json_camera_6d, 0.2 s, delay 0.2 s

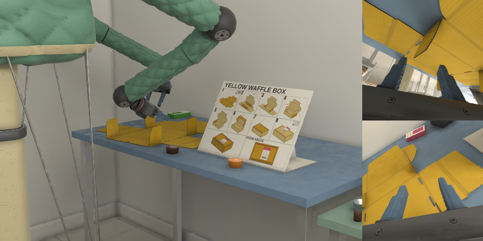R -77 -22 2149, 70 35 62, 52 35 -78, 55. L -134 -85 2482, -29 86 -42, 94 17 -30, 55. Base. Camera 509, -1 -98 -19
{"right": {"position": [-0.077, -0.022, 2.149], "rotation": [0.489, -0.870, -0.065, 0.520, 0.351, -0.779], "gripper": 0.055}, "left": {"position": [-0.134, -0.085, 2.482], "rotation": [0.184, 0.482, 0.857, 0.939, 0.172, -0.299], "gripper": 0.055}, "base": [0.000, 0.000, 0.000]}

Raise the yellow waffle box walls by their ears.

{"right": {"position": [-0.111, 0.010, 2.115], "rotation": [0.155, -0.988, -0.026, 0.762, 0.136, -0.633], "gripper": 0.055}, "left": {"position": [-0.128, -0.064, 2.482], "rotation": [0.400, 0.645, 0.651, 0.792, 0.113, -0.600], "gripper": 0.055}, "base": [0.000, 0.000, 0.001]}
